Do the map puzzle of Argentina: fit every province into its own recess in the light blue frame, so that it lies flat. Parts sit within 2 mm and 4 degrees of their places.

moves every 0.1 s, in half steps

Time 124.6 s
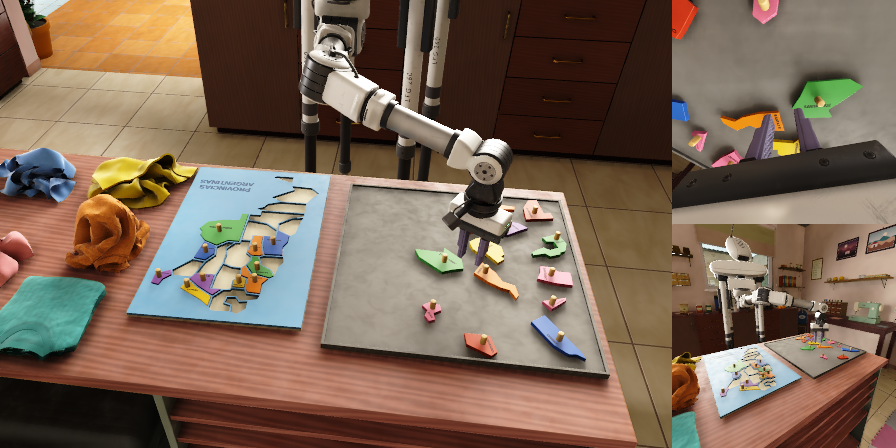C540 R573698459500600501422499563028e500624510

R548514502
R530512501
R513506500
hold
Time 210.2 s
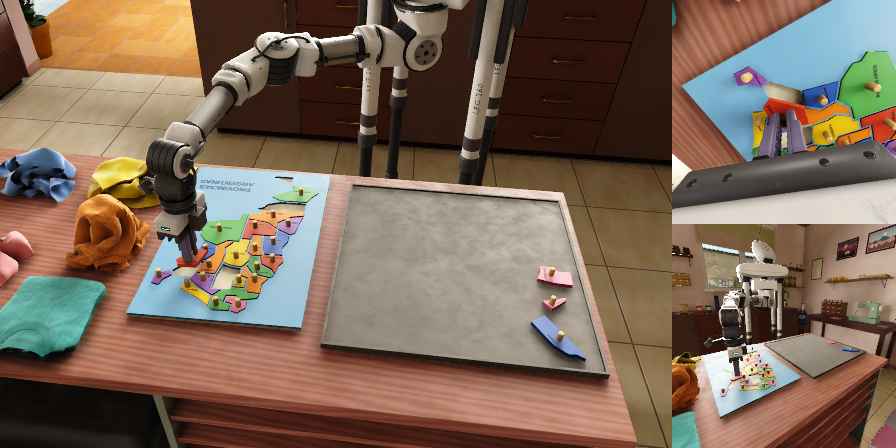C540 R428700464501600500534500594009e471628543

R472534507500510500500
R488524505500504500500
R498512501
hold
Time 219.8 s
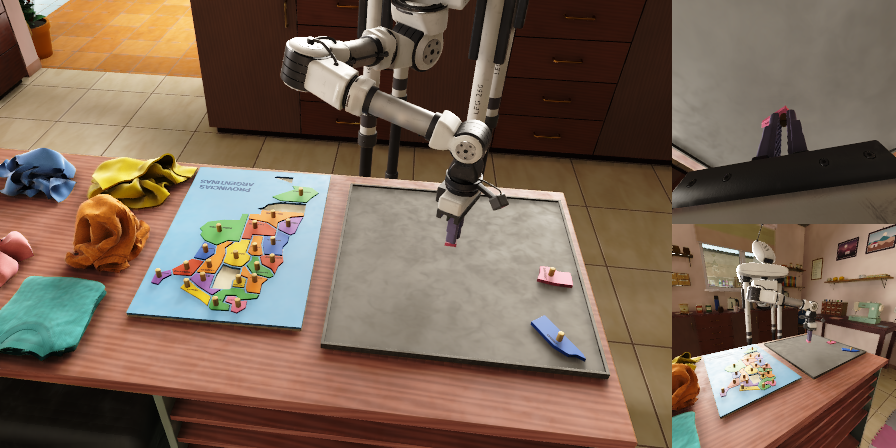C540 R561696475499600500447499415009e489620519

R392502586503444500500
R392500586500444500500
R392500586500442500500
R391500585501442502500
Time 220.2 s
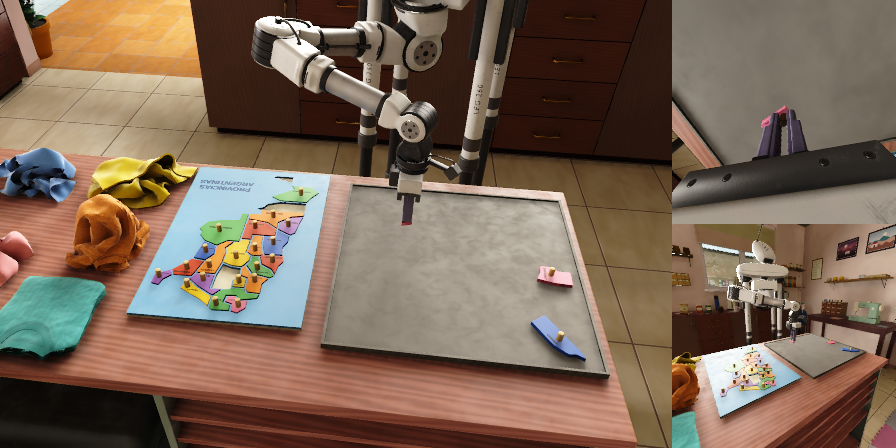C540 R539696493500600499485499401009e471620544

R393502584503444500500
R394502585501444502500
R394500585501444502500
R394500585501444502500
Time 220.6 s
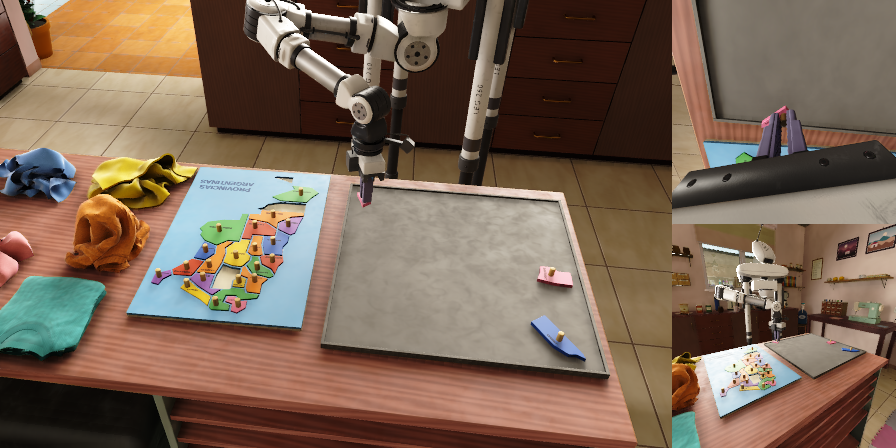C540 R518696510500600499524500403009e464619576

R393500584501444502500
R391500585501442502500
R391500585501442502500
R394502582501444502500
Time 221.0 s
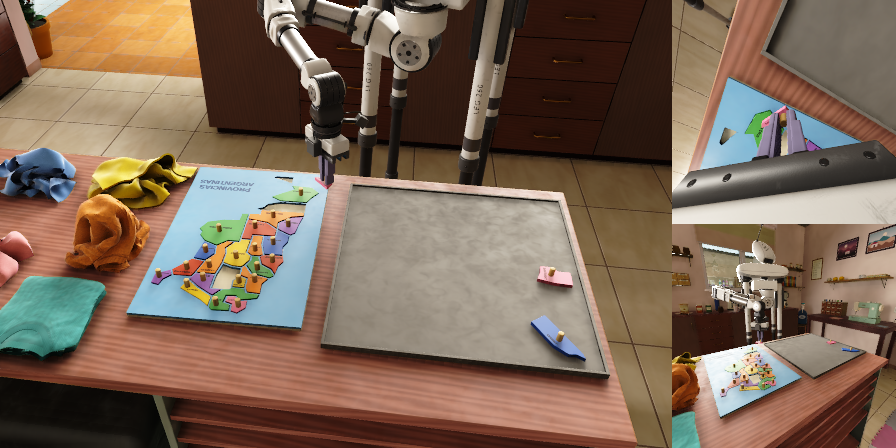C540 R495696528500600499560500420009e468618609

R402506579500448500500e547512614
R411512571500452500500
R425526560501460502500
R442536546501468502500
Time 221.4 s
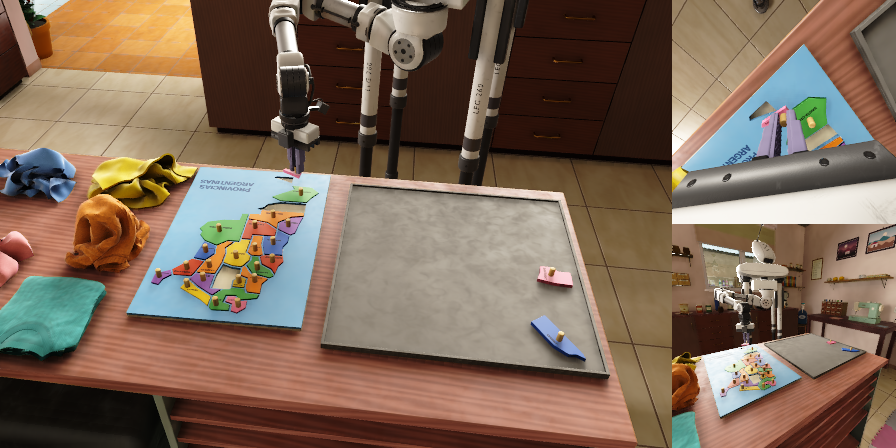C540 R479700542500600500582500442009e477621629

R462534529501478502500
R476524518501486502500
R491512508
R497504503500498500500
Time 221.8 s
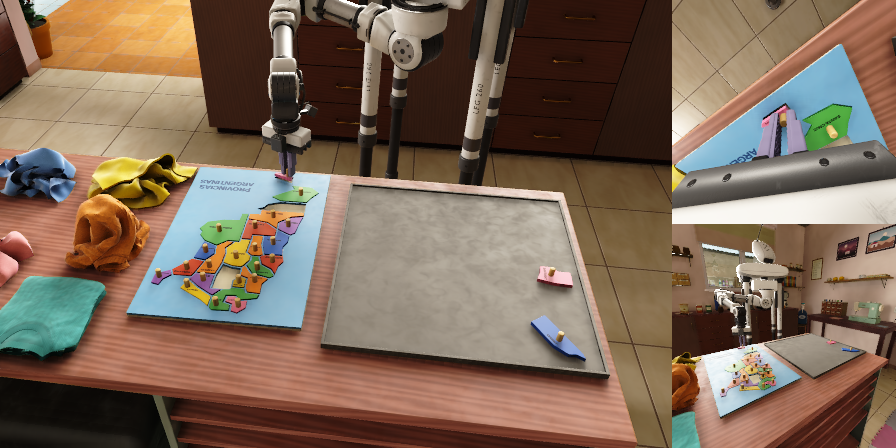C540 R474705545500600500587500450009e479623633

hold
hold
R500502500
R500506500
R500510500
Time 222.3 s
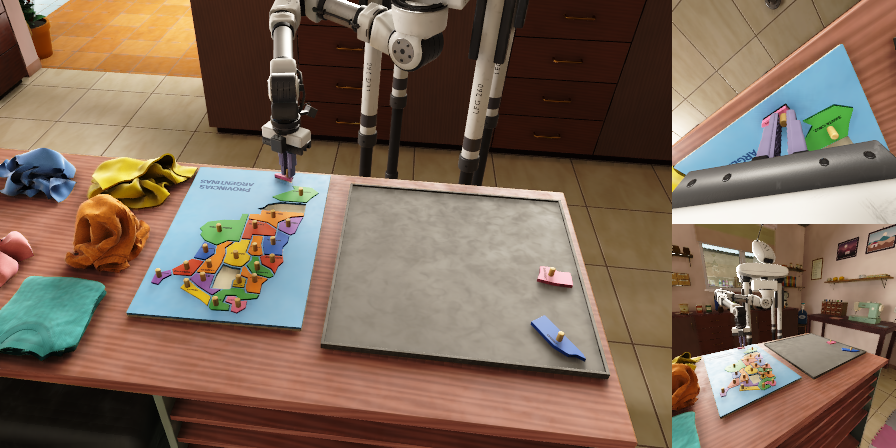C540 R474705545500600500587500450009e479623633

R500510500
hold
hold
hold
R500504500
